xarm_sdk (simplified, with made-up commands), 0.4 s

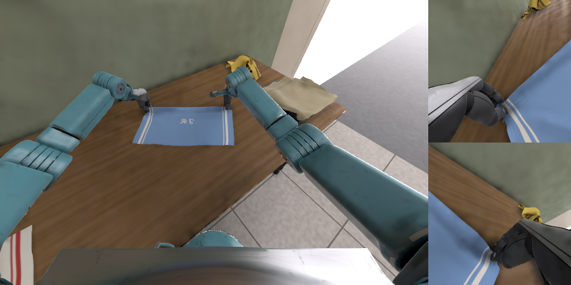R 705 -63 819, 0 0 -100, 100 2 0, 0, tips 16 39 124, 22 49 125, 4 46 124. L 683 314 817, 0 0 -100, -100 -2 0, 0, tips 18 -45 121, 23 -56 126, 6 -52 124. Base. Head 0 55. Camera 170 0 1278, 57 0 -82, 0 -100 0
right.set_servo_cartesian([704.6, -62.7, 818.5, 180.0, -0.1, 91.0])
right.set_gripper_position(0)
right.move_thumb(15.6, 39.0, 124.3)
right.move_index(21.6, 49.2, 125.3)
right.move_middle(4.3, 46.1, 124.3)
left.set_servo_cartesian([683.5, 314.4, 816.7, 180.0, -0.1, -88.8])
left.set_gripper_position(0)
left.move_thumb(17.6, -44.9, 121.1)
left.move_index(22.8, -56.5, 125.5)
left.move_middle(6.1, -51.8, 124.0)
base.move(0.0, 0.0, 0.0)
head.move(-0.1, 55.0)

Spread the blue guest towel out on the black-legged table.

right.set_servo_cartesian([708.5, -62.8, 815.6, 180.1, -0.1, 90.9])
right.set_gripper_position(296)
right.move_thumb(15.0, 15.6, 125.2)
right.move_index(21.9, 76.7, 126.9)
right.move_middle(3.8, 78.4, 126.6)
left.set_servo_cartesian([687.1, 314.6, 814.6, 179.8, -0.1, -88.8])
left.set_gripper_position(382)
left.move_thumb(15.0, -11.5, 124.6)
left.move_index(21.2, -80.5, 126.1)
left.move_middle(3.9, -84.0, 125.4)
base.move(-0.1, 0.0, 0.0)
